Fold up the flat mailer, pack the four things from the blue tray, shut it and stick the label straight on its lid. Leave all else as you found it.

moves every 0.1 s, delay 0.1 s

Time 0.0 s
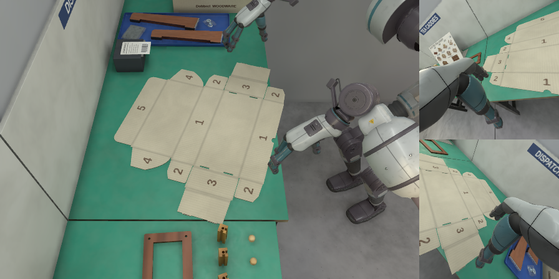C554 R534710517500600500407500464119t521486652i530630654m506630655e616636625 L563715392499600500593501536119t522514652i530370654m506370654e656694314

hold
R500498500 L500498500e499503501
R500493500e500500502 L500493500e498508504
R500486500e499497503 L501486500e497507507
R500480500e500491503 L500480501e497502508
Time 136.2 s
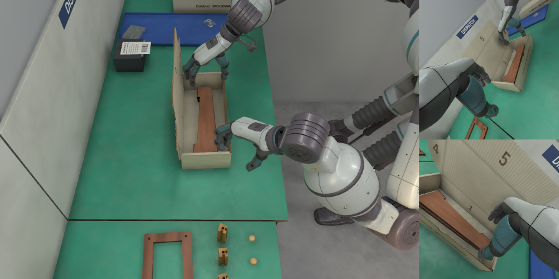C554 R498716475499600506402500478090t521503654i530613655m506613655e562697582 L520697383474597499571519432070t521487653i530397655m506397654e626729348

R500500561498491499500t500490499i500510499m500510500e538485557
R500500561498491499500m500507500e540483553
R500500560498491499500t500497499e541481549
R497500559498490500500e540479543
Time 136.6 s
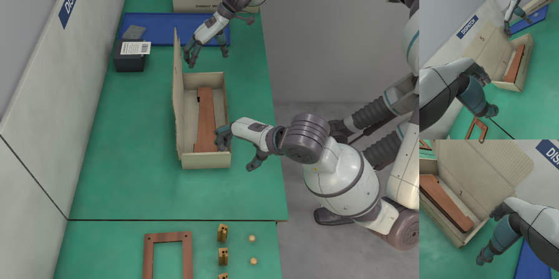C554 R498716505499600502407500463116t521490653i530627654m506626655e578691607 L520697382474597499571519432070t521487653i530397655m506397654e626729347

R492502557499490500500e536479536
R482500553501489502500
R474501549503487504500
R467503546504486505500
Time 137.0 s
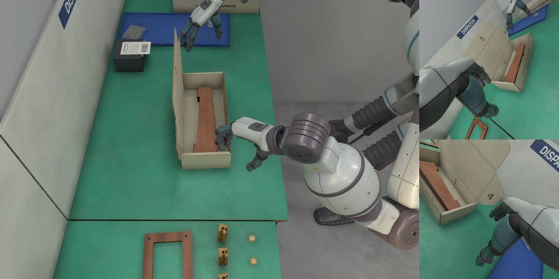C554 R492716529497600502415498448117t521489653i530627654m506627655e593682623 L520697382474597499571519432070t521487653i530397655m506397654e627728348

R462502545505486507500
R460502543505485507500
R460502543505485507500
R460502542505485508500
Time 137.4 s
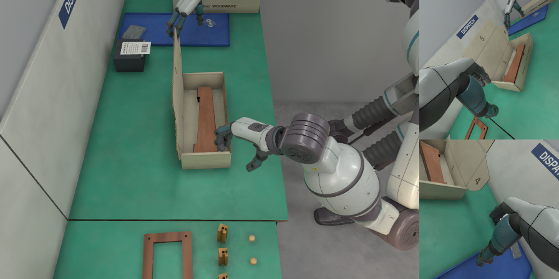C554 R475717548486599507429495430117t521489653i530627654m506627655e594678626 L520697382474597499571518432070t521487653i530397655m506397654e627728347

R459504540506486507500
R456506536506487507500
R454508531505488506500
R451512526504489506500e468503476
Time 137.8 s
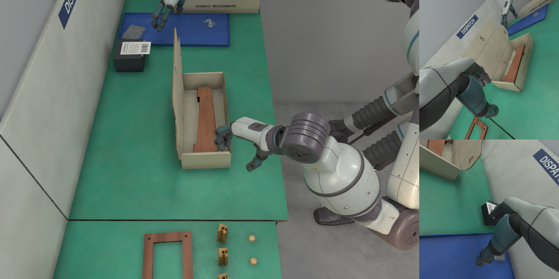C554 R455719565474596509446494416117t521489653i530627654m506627655e587679621 L520697382474597499571518432070t521487653i530397655m506397654e627728347

R449513522504490506500
R449515517505491505500
R450515514504492504500
R457513510504493504500
